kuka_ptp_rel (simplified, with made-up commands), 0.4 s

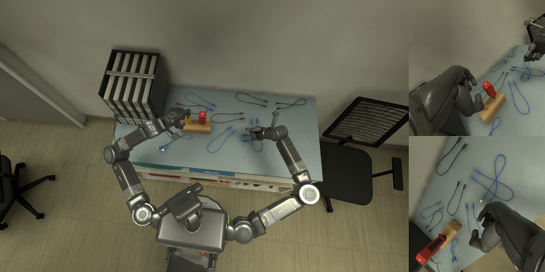R joints 115 57 -100 88 115 -66 113, 580 -214 201, 12 90 -41, 29 -43 -86, 12, tips 17 28 106, 17 66 107, 6 44 74, -10 41 66, -21 39 59. L joints 100 41 -46 108 77 -85 43, 511 107 362, 17 -31 -93, -89 36 -28, 12, tips 17 -28 107, 18 -66 108, 6 -44 75, -10 -40 66, -22 -39 60. Torso joints 194. Base. Camera 72 -41 1354, 35 5 -93, 14 -99 1

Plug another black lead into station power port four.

R: PTP_REL {A1 0.04, A2 -0.02, A3 -0.01, A4 0.06, A5 -0.04, A6 0.01, A7 0.08}
R: GRIP(11.9)
L: PTP_REL {A1 -0.03, A2 0.08, A3 0.04, A4 0.04, A5 0.05, A6 0.02, A7 -0.02}
L: GRIP(11.7)
SET_base({forward 21.6, left -110.8, turn_left 1.54})
